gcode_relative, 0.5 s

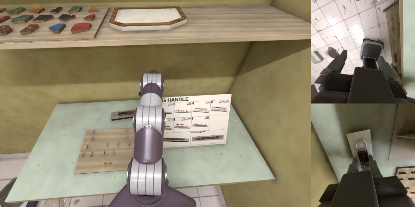R 273 -667 40, 0 0 -100, -59 81 0, 33. L 381 218 182, 0 0 -100, 0 -100 0, 94. Base. Head -64 47. Camera -23 -74 788, 30 -61 -73, -90 -44 0

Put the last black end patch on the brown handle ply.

T1 G91 G1 X16.6 Y7.0 Z26.0 A0.3 B-0.1 C6.1 S33.3
